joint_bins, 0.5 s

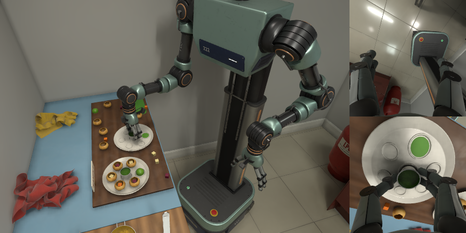R joints 1 3 98 4 -98 -90, 422 -256 41, 1 0 -100, -1 100 0, 41, tips 0 -29 146, 12 29 147, -12 29 147. L joints -43 13 130 10 -86 98, 189 271 43, 0 0 -100, 0 -100 0, 126, tips 0 75 145, 12 -74 147, -12 -74 147. Torso joints 808. Base. Camera 816 551 859, -50 -60 -63, -77 64 -1

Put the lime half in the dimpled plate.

128 128 129 128 127 128 95 128 127 128 128 128 128 128 128 128 128 128 128 128 128 128 255 128 128 128 128 128 128 128 128 128 128 128 128 128
